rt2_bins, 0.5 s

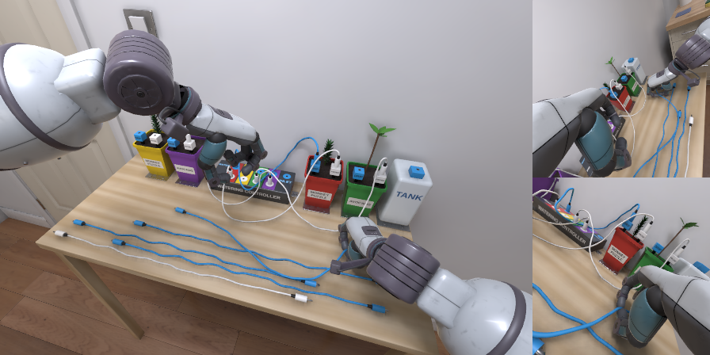R 750 -157 14, 19 0 -98, 97 13 19, 0, tips 26 48 134, 34 66 136, 9 56 79. L 697 126 245, 0 0 -100, -77 64 0, 13, tips 24 -35 133, 26 -82 135, 9 -54 93. Base. Camera 334 -27 578, 74 18 -65, 25 -97 2

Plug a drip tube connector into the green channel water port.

0 102 117 126 122 145 185 255 128 128 128 128 128 128 128 128 128 128 128 128 128 128 128 228 128 128 128 128 128 128 128 128 128 128 128 128
